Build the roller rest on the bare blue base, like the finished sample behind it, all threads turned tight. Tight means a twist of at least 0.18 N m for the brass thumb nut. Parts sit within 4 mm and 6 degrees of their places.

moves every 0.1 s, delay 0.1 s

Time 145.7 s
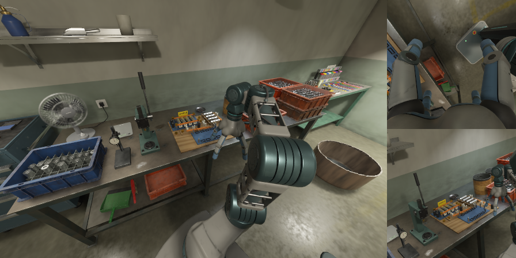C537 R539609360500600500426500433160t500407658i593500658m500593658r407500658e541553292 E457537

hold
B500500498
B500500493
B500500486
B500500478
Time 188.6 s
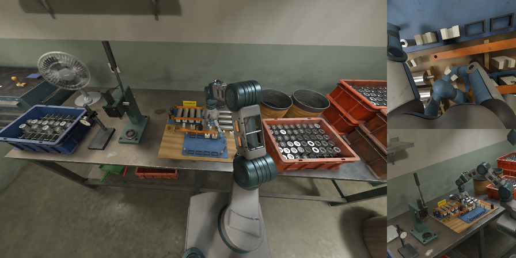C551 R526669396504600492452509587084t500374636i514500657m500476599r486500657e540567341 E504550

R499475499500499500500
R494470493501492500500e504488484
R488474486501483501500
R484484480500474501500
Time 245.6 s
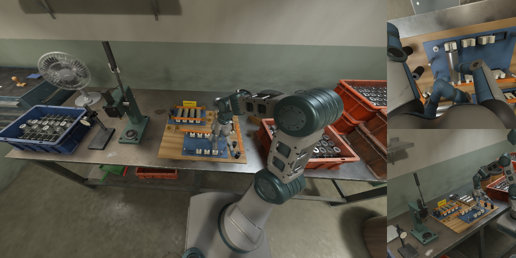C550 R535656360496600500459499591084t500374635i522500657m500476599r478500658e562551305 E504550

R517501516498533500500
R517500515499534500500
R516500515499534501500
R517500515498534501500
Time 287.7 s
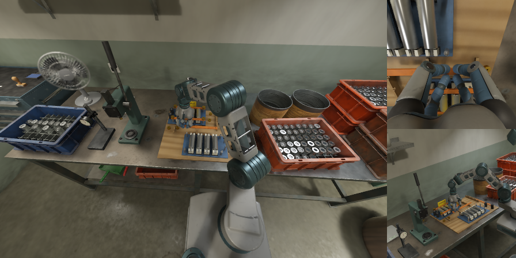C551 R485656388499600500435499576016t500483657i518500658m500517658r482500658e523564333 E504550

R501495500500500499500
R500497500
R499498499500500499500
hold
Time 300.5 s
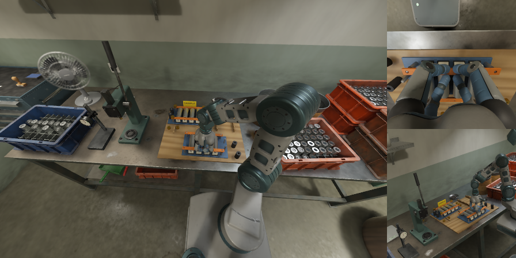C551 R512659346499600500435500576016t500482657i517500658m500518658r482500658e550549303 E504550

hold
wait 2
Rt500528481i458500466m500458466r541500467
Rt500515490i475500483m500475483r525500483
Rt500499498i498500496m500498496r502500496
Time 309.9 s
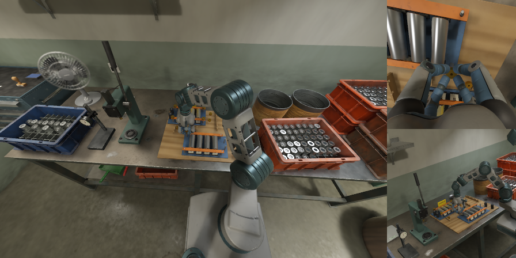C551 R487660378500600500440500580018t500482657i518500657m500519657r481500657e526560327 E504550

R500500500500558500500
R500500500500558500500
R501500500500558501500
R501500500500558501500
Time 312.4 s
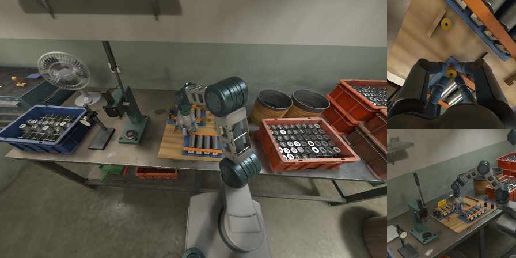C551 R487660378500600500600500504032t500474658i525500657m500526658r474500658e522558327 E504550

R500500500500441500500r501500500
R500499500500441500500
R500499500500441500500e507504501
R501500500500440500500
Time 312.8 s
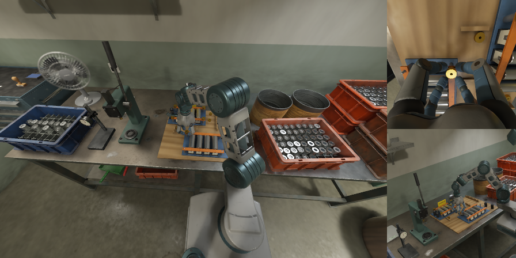C551 R487660378500600500561500579033t500474658i526500657m500526658r474500658e524559327 E504550

R501500500500440500500
R499500500500441500500
R499500500500441500500
R500500500500440500500
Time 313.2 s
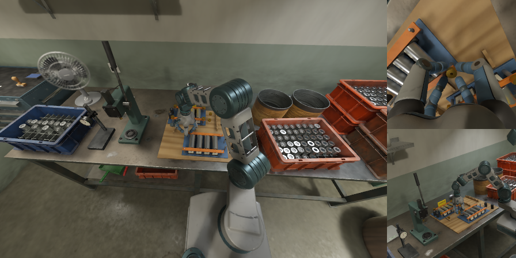C551 R487660378500600500478500598033t500474658i526500657m500526658r474500658e526560327 E504550

R501500500500440500500
R500500500500441499500
R500500500500441499500
R500500500500441500500
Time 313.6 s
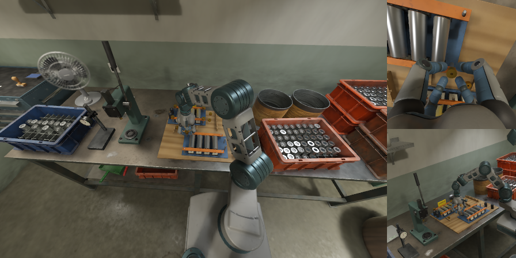C551 R487660378500600500416500555033t500474658i526500657m500526658r474500658e526560327 E504550

R500500500500441500500
R500500500500440500500
R500500500500440500500
R500500500500441500500
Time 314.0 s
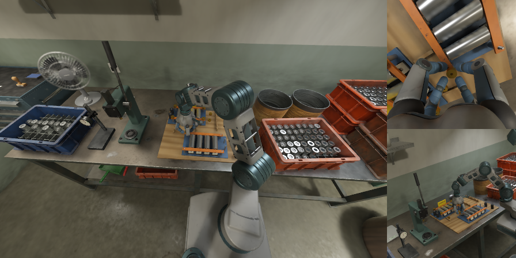C551 R487660378500600500408500460033t500474658i526500657m500526658r474500658e527562328 E504550

R501499500500441500500
R500500499501440500500e504505499
R500500500501440500500
R500500500500441500500
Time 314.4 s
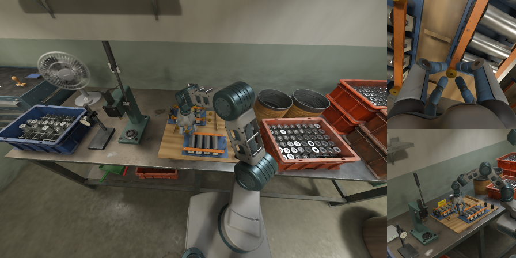C551 R487660378500600500462500408033t500474658i526500657m500526658r474500658e529563328 E504550

R499499500500445500500
R500500500500465500500
R501500500500487500500
hold
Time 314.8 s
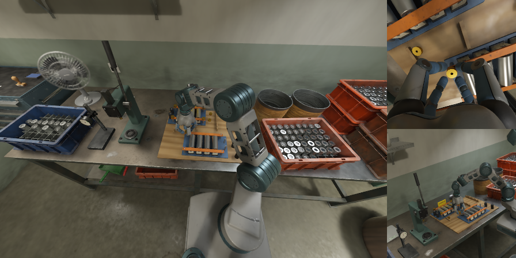C551 R487660378500600500535500406033t500474658i525500657m500526658r474500658e529564328 E504550

hold
R500500500500502500500t500506500i495500500m500494500r505500500
R500500500500507500500
R500500500500527500500t500506500i495500500r506500500
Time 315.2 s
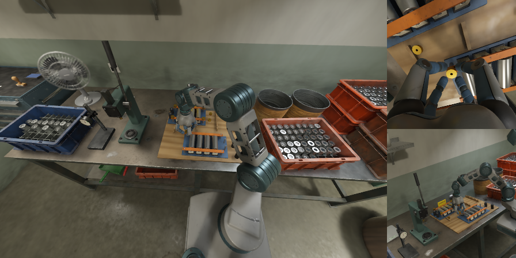C551 R487660378500600500534500406031t500475658i525500657m500525658r475500658e529564328 E504550

R500500500500547500500t500506500i495500500m500494500r506500500
R500500500500557500500t500501500i495500500m500499500r506500500
R500500500500560500500t500502499i498500499m500497499r502500499
R500500500500560500500t500507496i490500495m500489494r510500494
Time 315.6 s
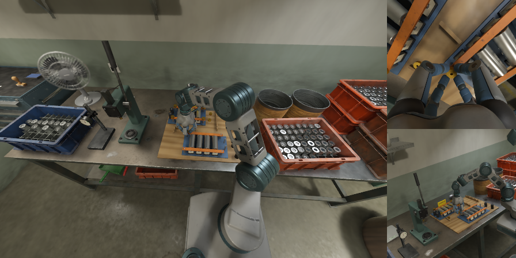C551 R487660378500600500477500403021t500480659i520500658m500521659r480500659e528563328 E504550

R500501500500560500500t500513493i482500490m500480489r518500489
R500500500500560500500t500516491i477500487m500476486r523500486
R500499500500560500500m500477487e500500500
R500499500500559500500r522500488
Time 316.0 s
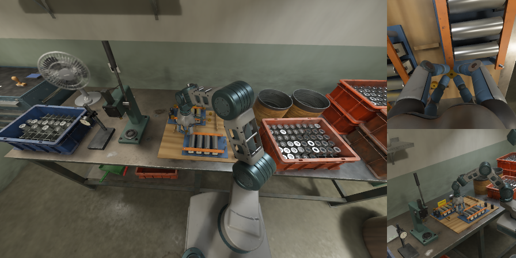C551 R487660378500600500410500456018t500482657i519500657m500519657r481500657e527561328 E504550

R500499500500559500500t500515493
R500499500500560500500
R500499500500560500500
R500499500500559501500
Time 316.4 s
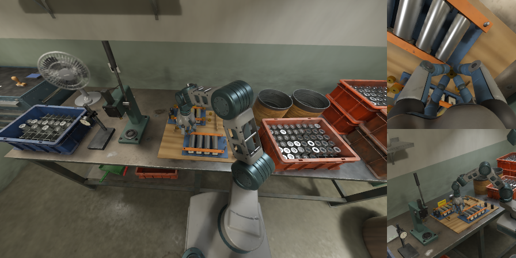C551 R487660378500600500414500551018t500482657i519500657m500519657r482500657e526561328 E504550

R500499500500559501500
R500499500500560500500
R500500500500560500500
R500500500500560500500
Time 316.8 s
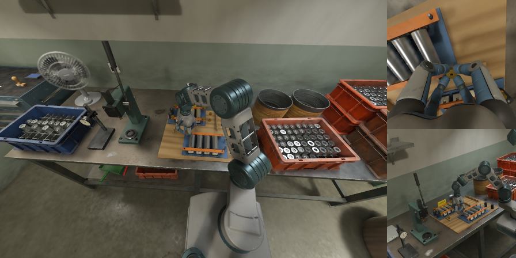C551 R487660378500600500473500596018t500482657i519500657m500519657r482500657e525560327 E504550

R500499500500560500500
R500500500500560500500e499499500
R500500500500559500500
R500500500500559500500
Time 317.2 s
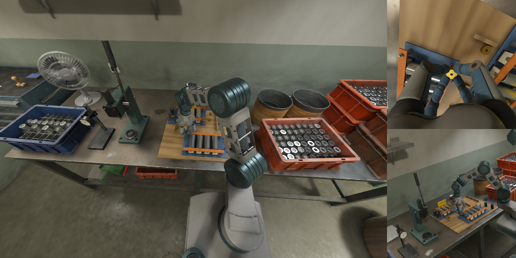C551 R487660378500600500557500582018t500482657i519500657m500519657r482500657e524559327 E504550

R500500500500560500500
R501500500500560500500
R501500500500559500500
R501500500500560500500
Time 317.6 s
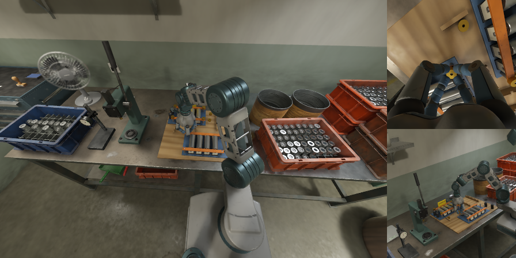C551 R487661378500600500600500509018t500482657i519500657m500519657r482500657e522558327 E504550

R501500500500556500500
R500500500500535500500
R500500500500513500500
hold
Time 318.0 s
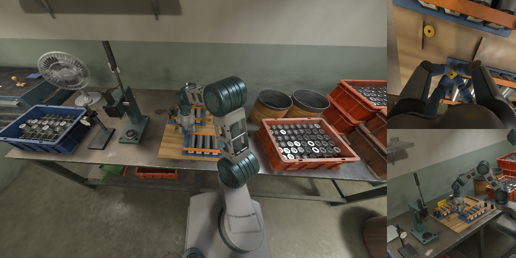C551 R487661378500600500580500439018t500482657i519500657m500519657r482500657e520557326 E504550

hold
R501500500500499500500t500511494i483500491m500483491r516500491
R501499500500498500500t500504498i494500497m500494497r506500497
R501499500500497500500t500499500i501500500m500501500r499500500
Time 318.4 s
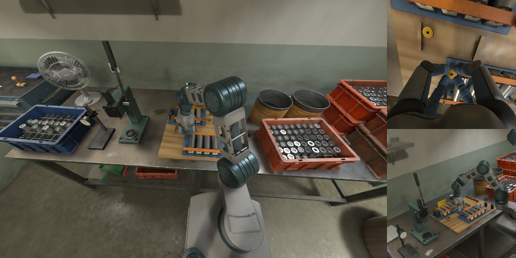C551 R487661378500600500579500439018t500482657i519500657m500519657r481500657e520557326 E504550

R500500500500493500500t500497500i503500500m500503500r497500500
R500500500500474500500t500495500i505500500m500505500r495500500
R500500500500453500500t500494500i506500500m500506500r495500500
R500500500501443500500t500496500i504500500m500504500
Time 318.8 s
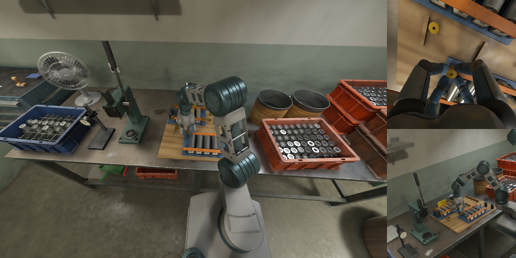C551 R487661378500600500592500462026t500477657i523500657m500523657r477500657e521557326 E504550

R500500500501441500500e507504502
R500500500500440500500
R501500500500440500500
R500499500500440500500
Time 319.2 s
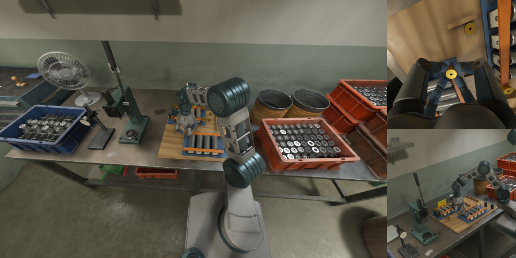C551 R487660378500600500589500546032t500474657i526500657m500526657r474500658e523558327 E504550

R500499500500441500500
R500500500500441500500
R500501500500441500500
R500500500500440499500
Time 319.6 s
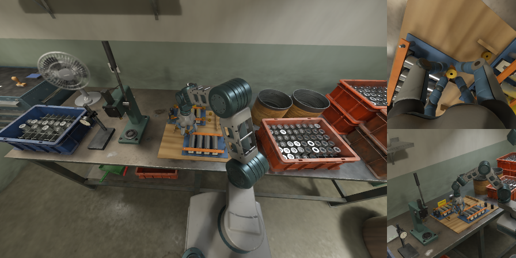C551 R487660378500600500510500599032t500474657i526500657m500526657r474500658e525559327 E504550

R500499500500440500500
R500500500500441500500
R500500500500441500500
R500500500500441500500
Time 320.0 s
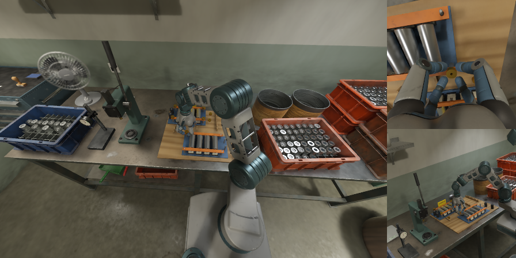C551 R487660378500600500438500579032t500474657i526500657m500526657r474500658e526560328 E504550

R500500500500441500500
R500500500500440500500
R500500500501440500500
R500500500501441500500e504505500
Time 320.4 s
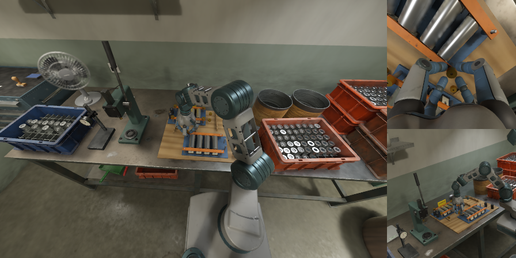C551 R487660378500600500400500503032t500474657i526500657m500526657r474500658e527561328 E504550

R501500500500441499500
R500500500500441499500
R500500500500440500500
R500500500500440500500
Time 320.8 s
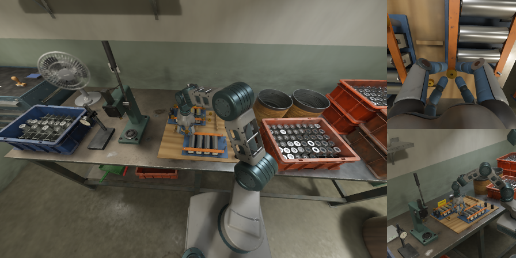C551 R487660378500600500443500418032t500474657i526500657m500526657r474500658e528563328 E504550

R501500500500441500500
R500500500500441500500
R500499500500445500500
R500499500500465500500
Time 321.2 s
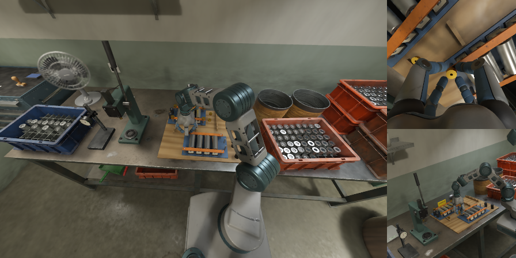C551 R487660378500600500524500403032t500474657i526500657m500526657r474500658e529563328 E504550

R500500499500487500500
hold
R500500500
Rt500505500i495500500m500495500r505500500
R500500500500502500500
